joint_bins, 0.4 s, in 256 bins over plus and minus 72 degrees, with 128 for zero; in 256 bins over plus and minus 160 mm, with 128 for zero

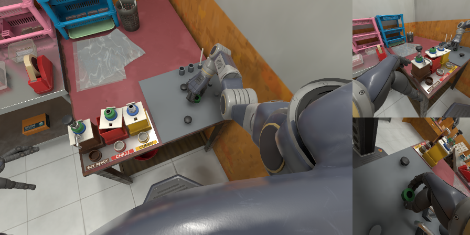R joints 23 45 -4 25 31 -94 -131, 487 -290 28, -1 0 -100, -27 96 0, 38, tips 15 18 124, 24 72 125, 6 70 126, -10 41 66, -21 39 60. L joints 97 23 -45 80 79 -102 -50, 349 373 192, 4 -61 -79, -92 28 -26, 96, tips 15 12 123, 21 -106 124, 4 -106 125, -13 -107 122, -28 -104 102. Torso joints 699. Base. Head -22 64. Camera 91 -22 763, 40 -16 -90, -37 -93 0

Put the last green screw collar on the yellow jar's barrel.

128 127 128 131 128 126 129 55 128 133 127 128 125 128 128 127 127 128 128 126 128 128 126 128 128 128 128 128 128 128 255 128 128 128 128 128 128 128 128 128 128 128 128 128 128 128 128 128 128 128 128 128
